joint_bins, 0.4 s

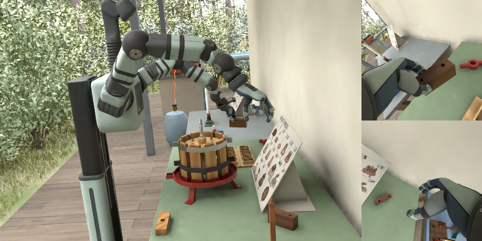R joints 151 35 17 88 44 -14 -25, 575 -399 386, 0 0 -100, 92 -39 0, 57, tips 13 4 104, 20 74 105, 5 74 105, -8 34 55. L joints 117 46 19 83 39 17 26, 559 510 149, 30 -8 -95, -28 -96 0, 28, tips 12 -16 104, 20 -57 106, 6 -57 105, -8 -34 48. Torso joints 755. Base. Camera 427 -1552 686, -8 97 -24, 99 6 -10

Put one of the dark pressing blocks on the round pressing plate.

128 128 128 128 128 128 128 182 128 128 128 128 128 128 128 128 128 128 128 128 169 127 133 207 148 157 129 43 129 128 127 128 128 128 128 128 128 128 127 127 128 128 128 128
